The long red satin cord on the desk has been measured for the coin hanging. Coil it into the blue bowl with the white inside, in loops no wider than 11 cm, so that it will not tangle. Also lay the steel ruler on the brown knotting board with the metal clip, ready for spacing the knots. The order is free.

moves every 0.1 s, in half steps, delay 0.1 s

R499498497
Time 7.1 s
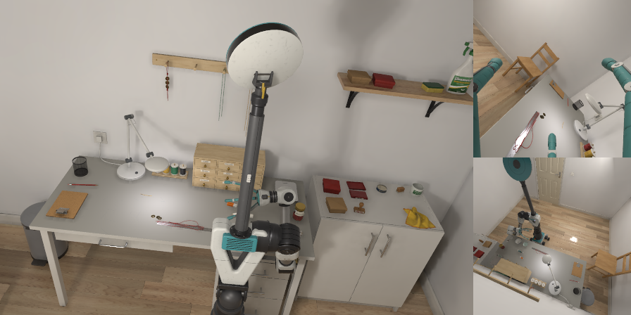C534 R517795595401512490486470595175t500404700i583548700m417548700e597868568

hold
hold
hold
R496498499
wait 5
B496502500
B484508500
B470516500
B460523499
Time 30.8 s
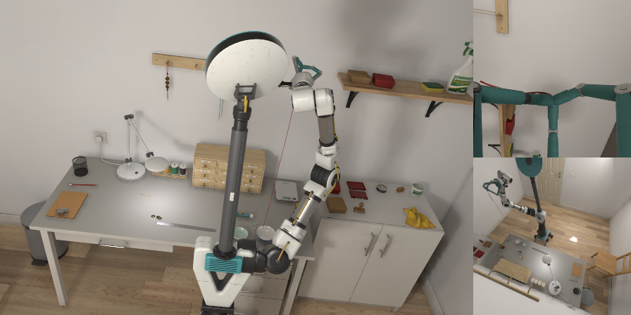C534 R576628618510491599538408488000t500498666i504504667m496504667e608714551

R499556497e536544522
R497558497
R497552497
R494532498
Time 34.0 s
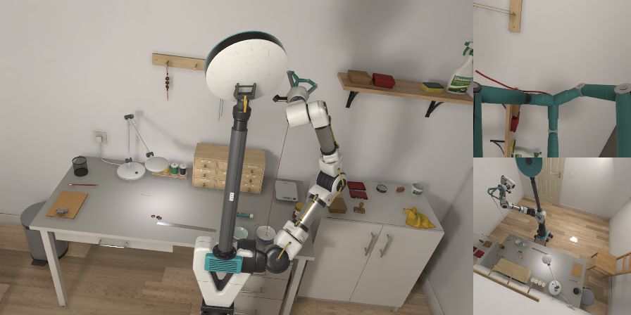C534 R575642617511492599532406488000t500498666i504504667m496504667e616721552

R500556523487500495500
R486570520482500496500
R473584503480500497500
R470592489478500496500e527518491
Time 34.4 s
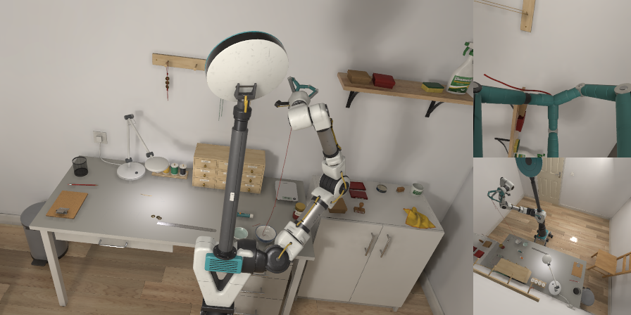C534 R577652620511498599529404495000t500498666i504504667m496504667e620725552

R481596476478500496500e541516471
R501598468478500496500e552518458
R517598477475498497500e559528458
R527600495475498497500e556536464
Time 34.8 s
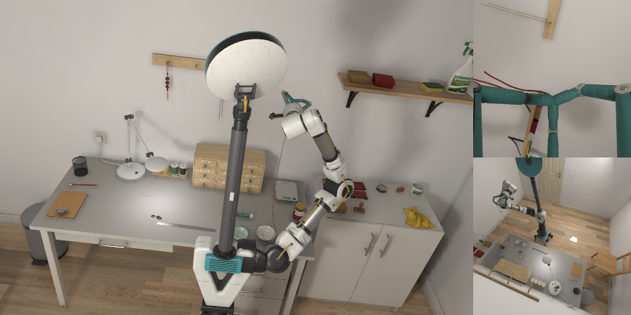C534 R574669617512510599526404507000t500498666i504504667m496504667e625727549

R520600516475498497500
R502600529475498497500
R478598524475498497500e518522496
R462598509475498497500e514512492
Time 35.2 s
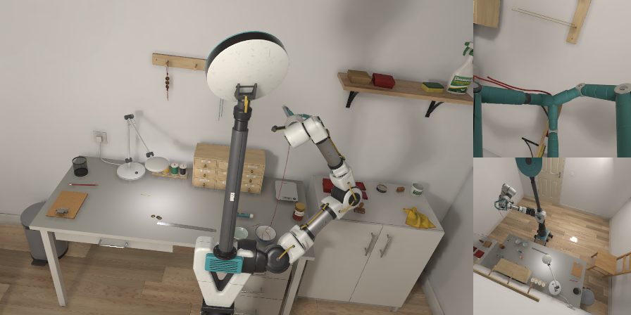C534 R578688619511523597525405520000t500498666i504504667m496504667e632733545

R467596479478498496500e522508474
R482598461477498498500e530518473
R511600466475496497500e541536471
R530600482475496497500
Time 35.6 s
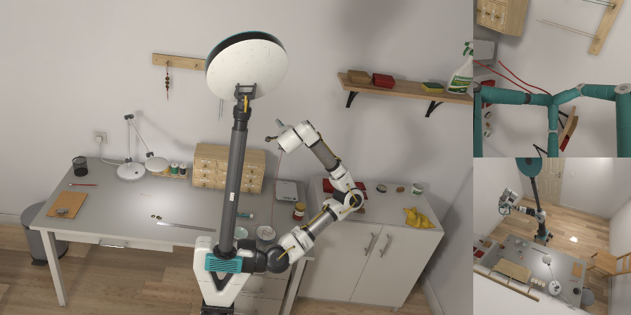C534 R573706618511536593522408533000t500498666i504504667m496504667e635734543

R533600510475496497500
R518600530475498497500
R490598533477498498500
R466598522477498498500
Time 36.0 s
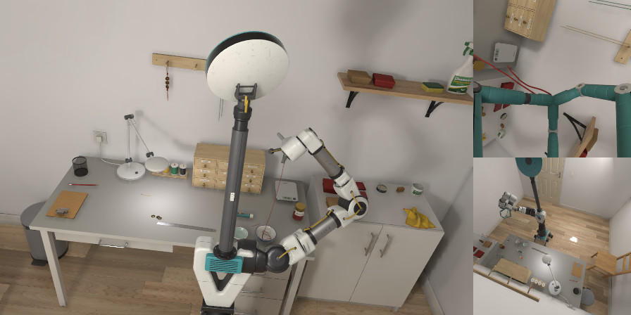C534 R579725617510549587520414546000t500498666i504504667m496504667e641742541

R460598493477496498500
R471598470477496498500
R497598463477496498500
R522598470477496498500e537548469
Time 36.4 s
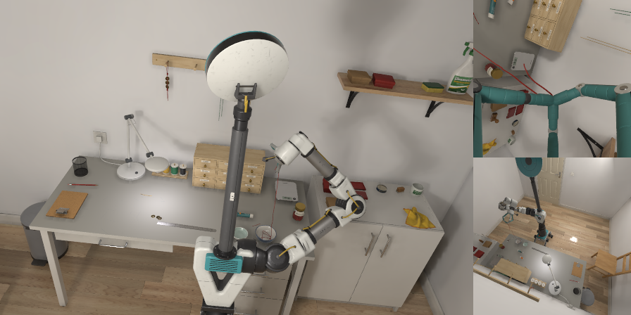C534 R573743618509560580518420557000t500498666i504504667m496504667e640746545

R532600495475496497500
R527600514477496498500
R505600527477496500500
R486600527477496498500
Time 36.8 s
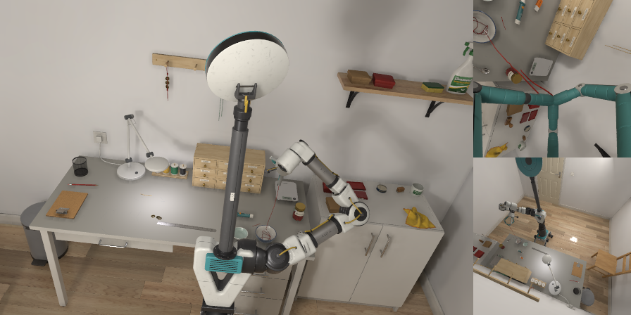C534 R578762615508570571516428568000t500498666i504504667m496504667e645753541

R472598511477494498500
R470598495477494498500
R484598481477494500500
R498598476478496500500e518538486
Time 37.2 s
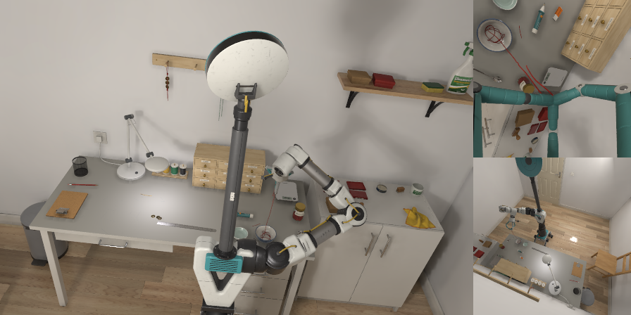C534 R575780618507579561513438578000t500498666i504504667m496504667e645759545

R510598485481496499500e524540475
R512598496485496499500e522538474
R507600505488494498500e517542483
R500600506488494498500e512540492
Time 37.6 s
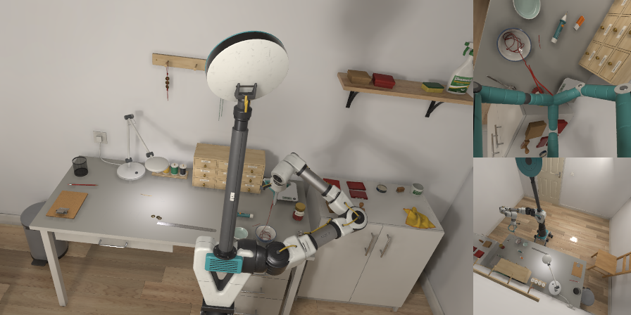C534 R576798615506585552510448585000t500498666i504504667m496504667e648764543

R496600500490494498500
R497598497490494498500
R499600497490494498500
R500598504490494498500
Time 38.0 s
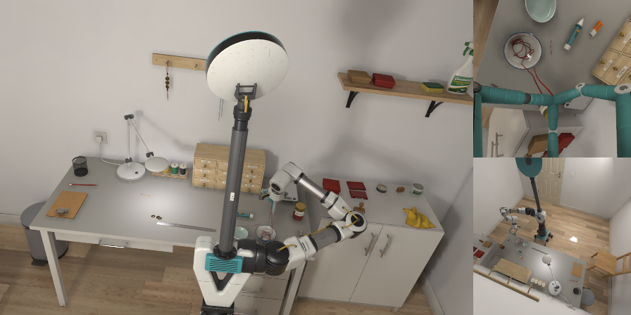C534 R576816615505589546507453588000t500498666i504504667m496504667e649771543

R493600506490496498500
R488598504487496500500
R485598494485494501500
R490598486480494501500
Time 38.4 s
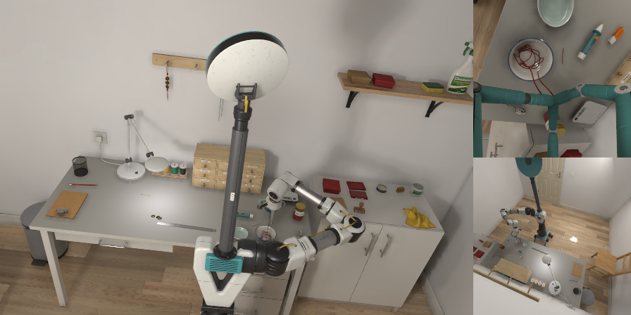C534 R575834616505591540504459591000t500498666i504504667m496504667e649777544

R504596484477494500500
R514592490476494502500
R514582503476494502500
R507574511478494500500
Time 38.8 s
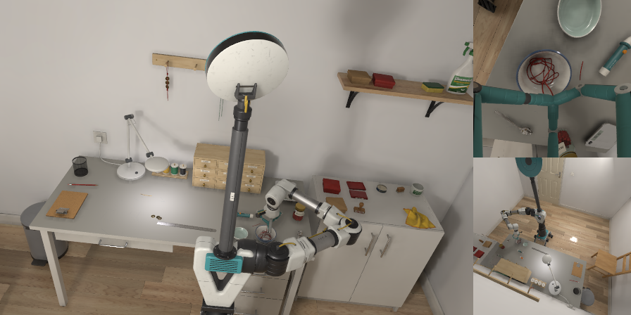C534 R575852613503596528500472596000t500498666i504504667m496504667e648783546

R494560511483494500500
R487546506487494500500
R487528500
hold
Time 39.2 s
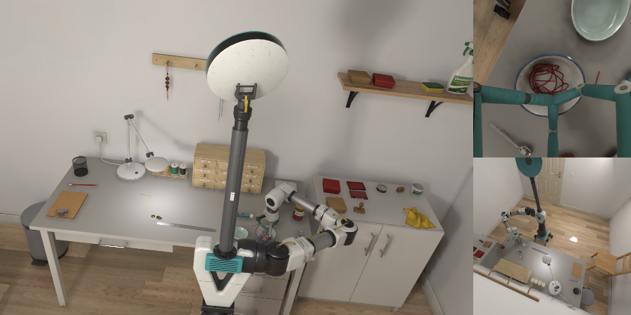C534 R576864614502599517497483599000t500498666i504504667m496504667e646787550

hold
R497498497500500500500
hold
R498496499
Rt500516488i480487484m520487484
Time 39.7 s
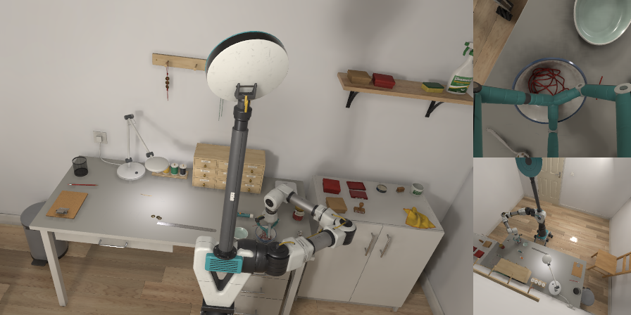C534 R575866614502599516496484599000t500498666i504504667m496504667e645788551

R498494499t500499496i496496494m504496494
Rt500480501i515507500m485507500
R499492497t500480502i522512501m478512501
R499492497t500477503i521512503m479512502
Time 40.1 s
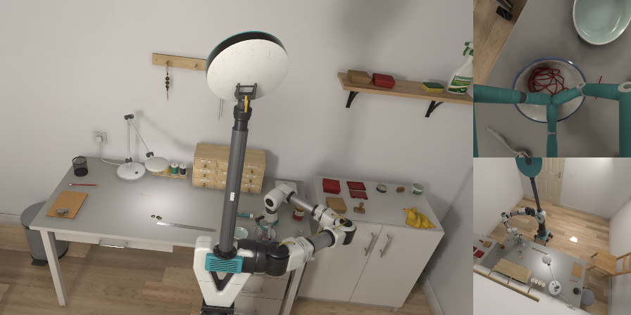C534 R575865614502599516496484599012t500486665i510506665m490506665e645788551

R498492499t500489501m489506501
R498492499
R498488499
R497484497
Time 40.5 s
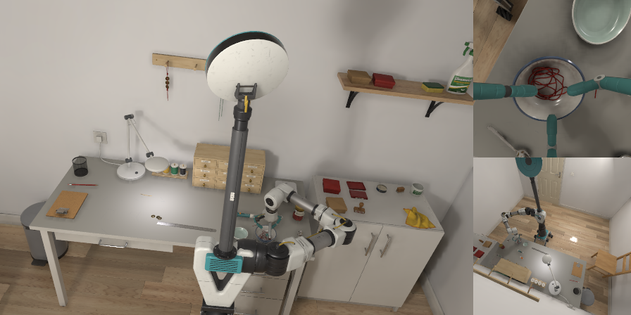C534 R575864614502599516496484599047t500470667i526515667m474515667e645788551

R497478497
R497472497
R498462499
R489456500502500501500
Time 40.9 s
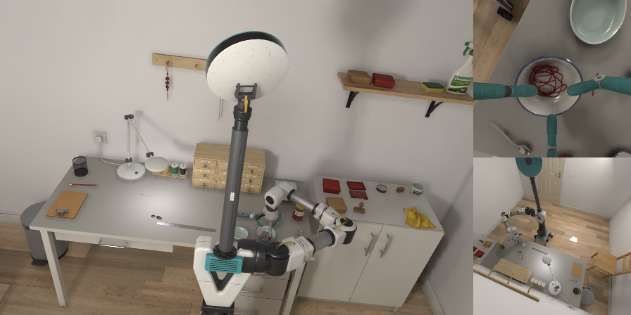C534 R575861614502599516496484599047t500470667i526515667m474515667e645787551

R474456501507502503500
R450456503512504502500
R426452504518506504500e480482531
R403450508519506507500
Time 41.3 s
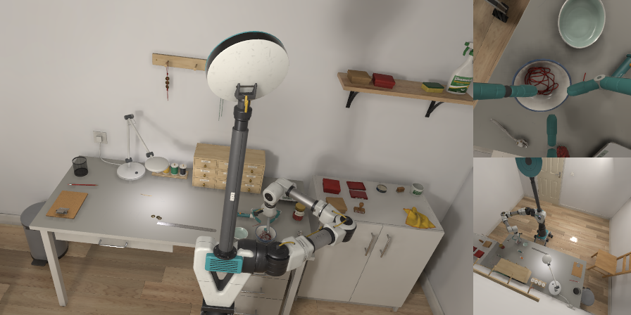C534 R570853615501598520498480598047t500470667i526515667m474515667e644785552

R388456509518504509500
R378468512514504509500
R374482512509502510500
R372494512507502511500
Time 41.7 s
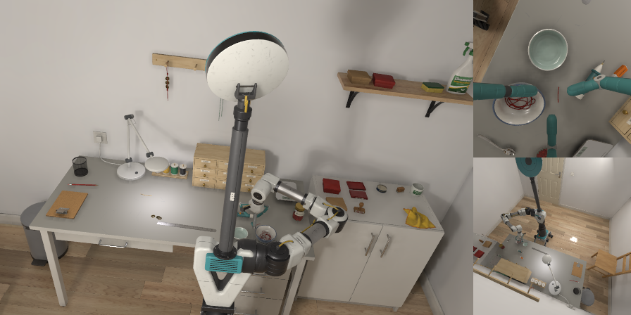C534 R550846618497595530502470596047t500470667i526515667m474515667e637782562

R372502512504502512500
R372508512504502512500e420508564
R371510513502500511500
R372510512502500511500
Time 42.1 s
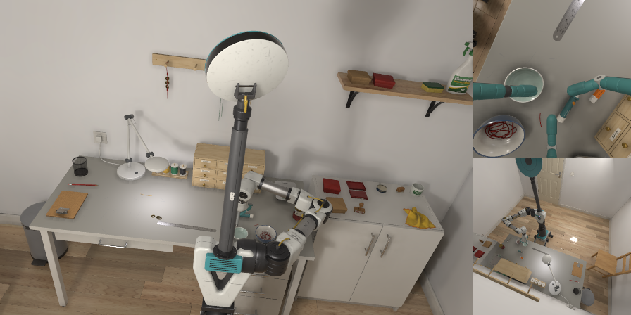C534 R531847620492594532505469595047t500470667i526515667m474515667e622783576

R372512512502500511500
R372514512502502511500
R372516512499502508500
R374522512494502504500
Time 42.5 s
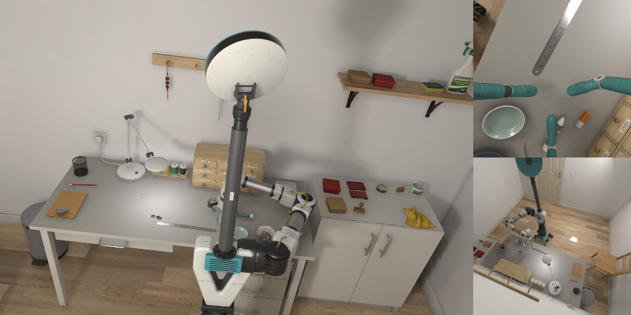C534 R505849623485593532508469595047t500470667i526515667m474515667e606785586

R378528512487500500500
R384538512481500495500
R391546510476502491500
R398552509471502485500
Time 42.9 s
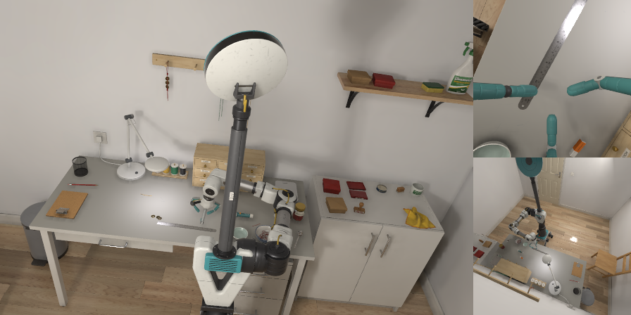C534 R485855625487596524508477597047t500470667i526515667m474515667e585788593

R407556510468502482500
R421550506470502482500
R437542504475502486500
R459526502484500492500
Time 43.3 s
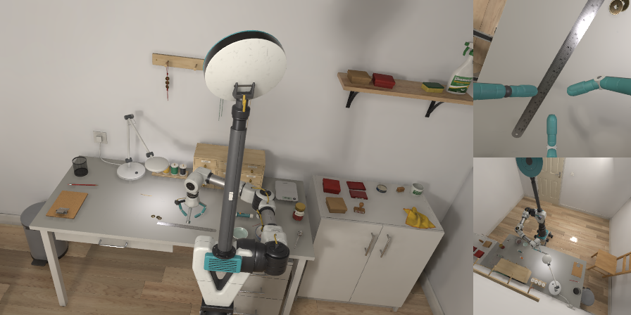C534 R470865625497600505508495600047t500470667i526515667m474515667e560792595

R478512500
R494504500498500499500
hold
hold
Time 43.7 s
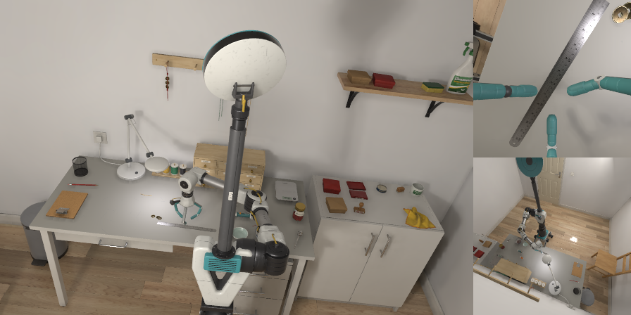C534 R466868625500600500508500600047t500470667i526515667m474515667e550794594

R499498497
hold
hold
R500498500
R502498501
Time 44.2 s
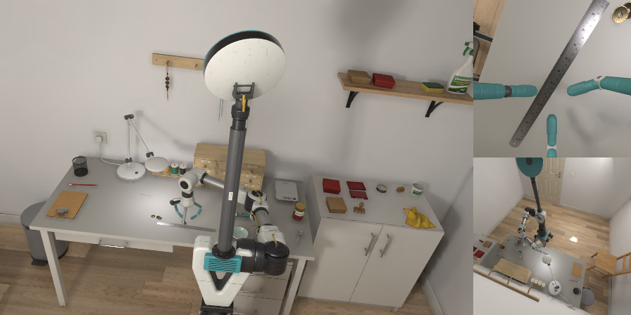C534 R466868625500600500508500600047t500470667i526515667m474515667e550794594

hold
hold
hold
R498516499498500499500
R500534500494500498500
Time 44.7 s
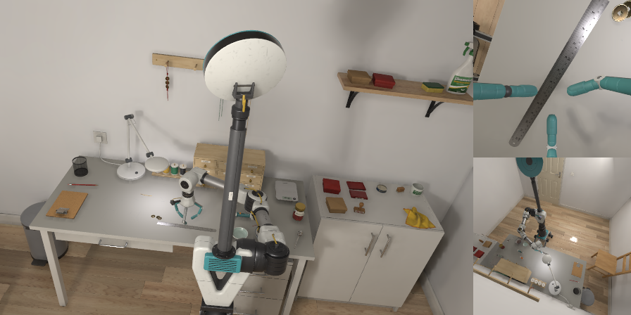C534 R467868625500600500508500600047t500470667i526515667m474515667e551794594

R500548500
R500546500496500499500
R499538497498500499500
R499530497
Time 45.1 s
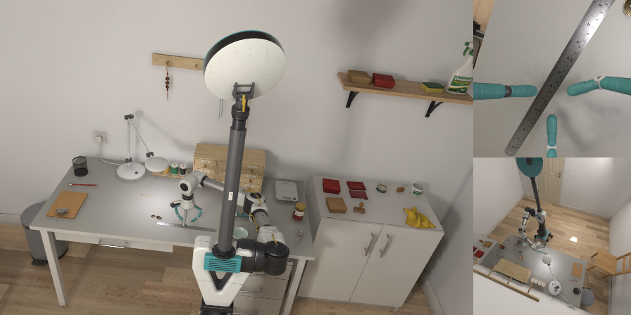C534 R467874625501600497508503600047t500470667i526515667m474515667e549797593

R499522497
R498518499
hold
R499508497i500500501
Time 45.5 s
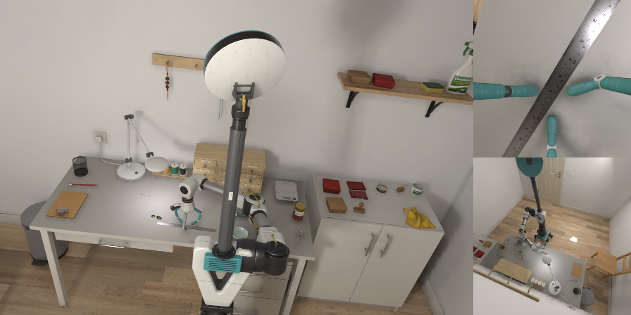C534 R467879625500600497508503600047t500470667i526515667m474515667e549800593

hold
Ri500500502
Rm501501502
Rt500499501
Rt500504500i496498501m504498501
Rt500504501m504498501
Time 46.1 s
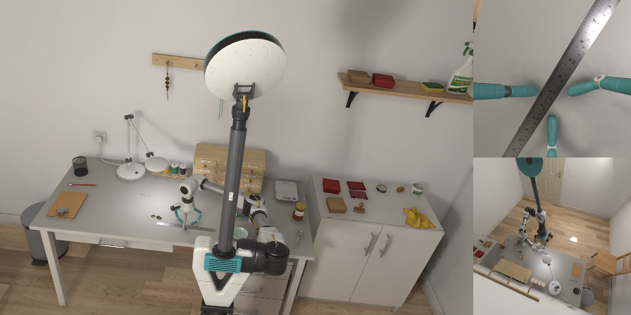C534 R467879625500600497508503600046t500470667i526515666m474515667e548800593

Rt500504501i496498501m504498501
Rt500504501i497498501m504498501
Rt500504501i497497501m504498501
Rt500504501i497497501m504498501
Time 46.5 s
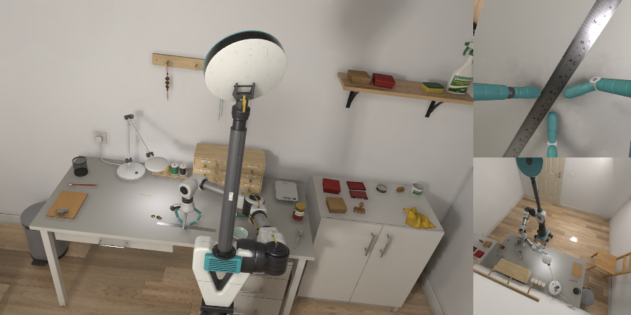C534 R467879625500600497508503600035t500476667i520512667m480512667e548800592

Rt500504501i497498501m504498501
Rt500504501i496498501m504498501
Rt500504501i496498501m504498501
Rt500499501i496498501m504497501
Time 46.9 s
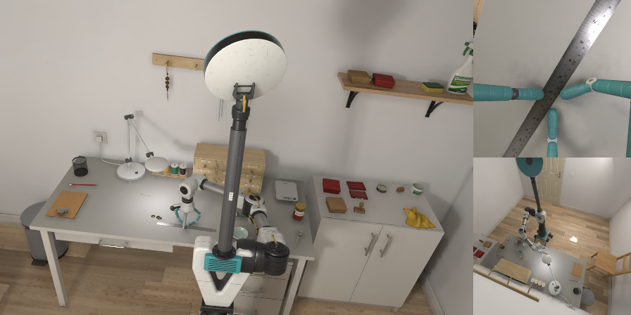C534 R467879625500600497508503600026t500480667i517510667m484510667e548800592

Rt500499500i500499500m504497500
Rm504496500
Rm504497500
R501508498t500500501
Ri499500500m500499500
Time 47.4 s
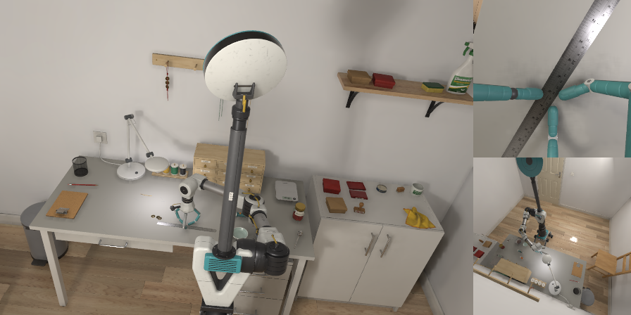C534 R467879625500600497508503600023t500479667i515509667m487509667e548800592

Rt500502499i498499499m501498499
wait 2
R501502498t500501500
R501494498
R501488498
R501480498i500499500m501497500
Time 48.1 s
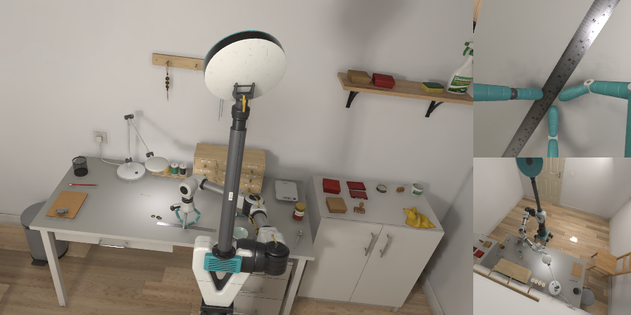C534 R467879625501600497508503600022t500479667i514508666m488508667e548800593

R499472497t500502500
R499466497i500499500
R499460497t500503499i499500500
R498456499
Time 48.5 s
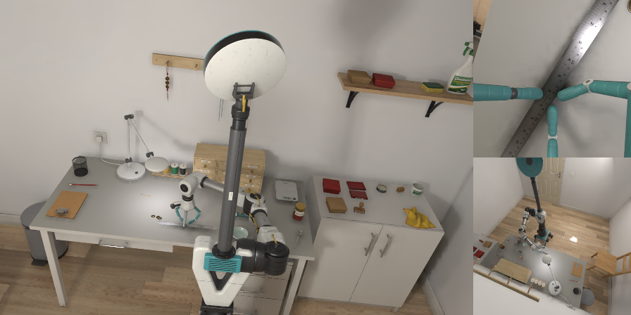C534 R467875625501600497508503600022t500478667i514508666m488508667e549798593

R498462499
R498476499
hold
hold
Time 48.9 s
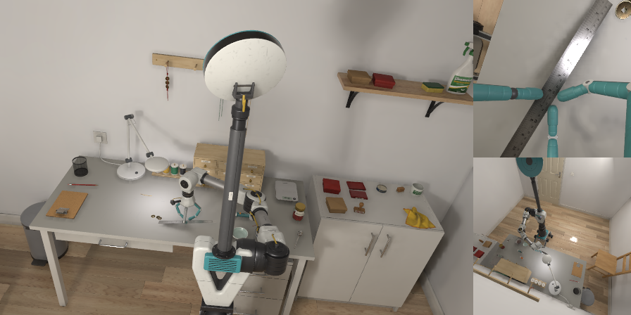C534 R467869625501600497508503600021t500479667i513508666m488508667e549795594

R499498497
hold
R499500497
R499512497
R499524497
R499534497
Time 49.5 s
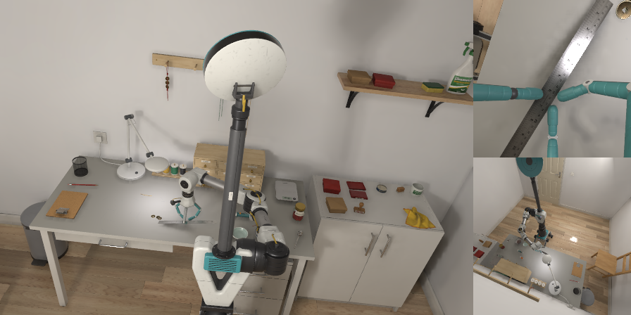C534 R467870625501600497508503600021t500479667i513508666m488508667e549795594

R498536499
R498534499
R499532497
R499522497
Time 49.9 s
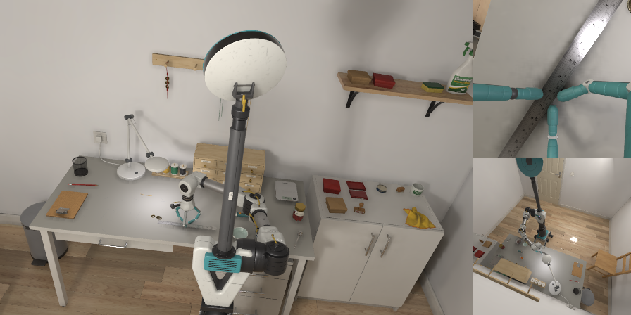C534 R467877625501600497508503600021t500479667i513508666m488508667e549798593

hold
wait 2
Rt500502499m501498499
Rt500501500m500499500
Rt500499500m499500500
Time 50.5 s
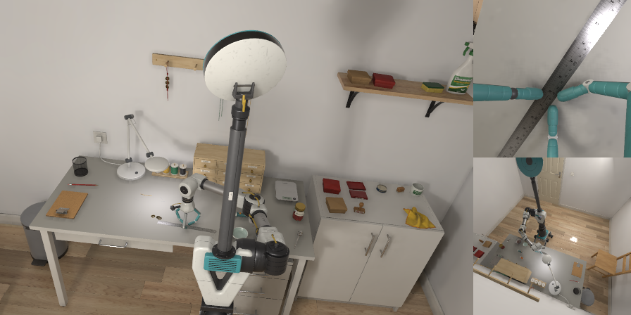C534 R467879625501600497508503600021t500479667i513508666m488508667e549799593

Rt500498500i501501500m499501500
Rt500497500i503502500m497502500
Rt500492500i510505501m490506500
Rt500491505i511506501m488506500
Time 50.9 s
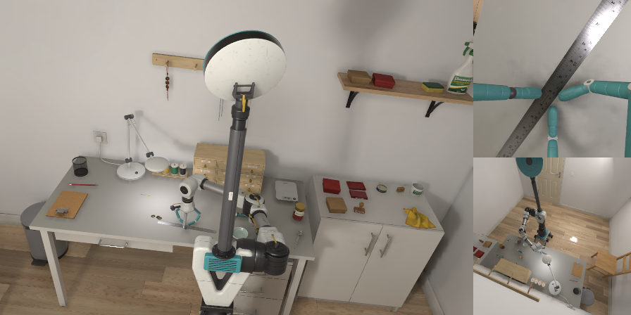C534 R467879625501600497508503600024t500477667i514509666m487509668e549799593

Rt500495501i509505501
Rt500499499m495502500
hold
R499498497
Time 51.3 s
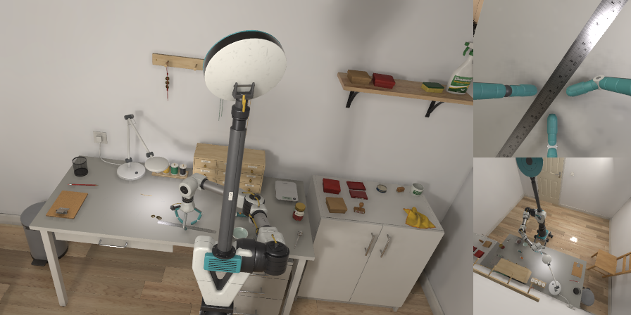C534 R467879625501600497508503600046t500470668i525515667m474515668e549799593

R499492497
R499486497
R498482499
R498482499
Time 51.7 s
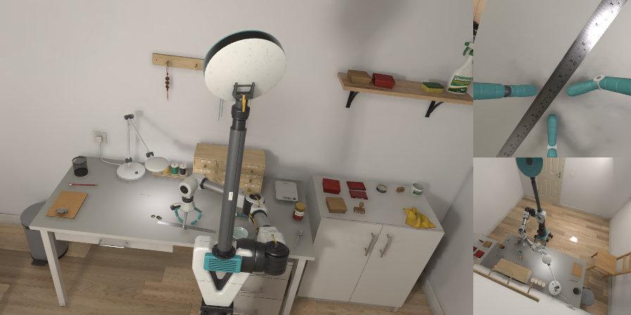C534 R467878625501600497508503600047t500470667i525515667m474515668e549799593

R498486499
hold
hold
R499498497
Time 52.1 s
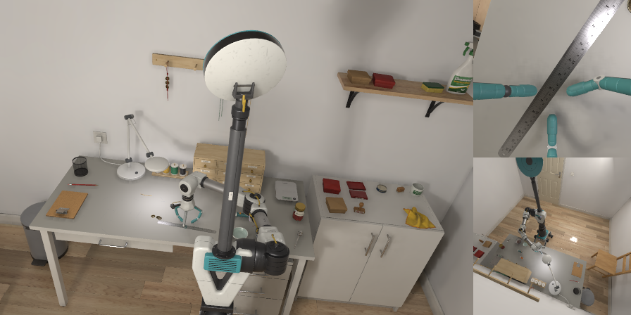C534 R467876625501600497508503600047t500470667i525515667m474515668e549798593

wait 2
R499506497499506497500
R500512496498512493500
R500516496
R499516497
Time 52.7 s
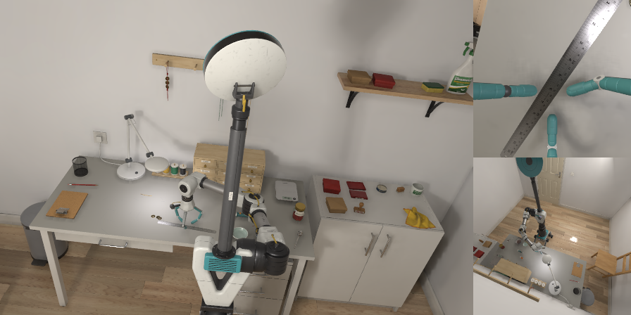C534 R467877625502600496512504599047t500470667i525515667m474515668e548798593

R501516498
R499514497
R499510497
Ri501500502
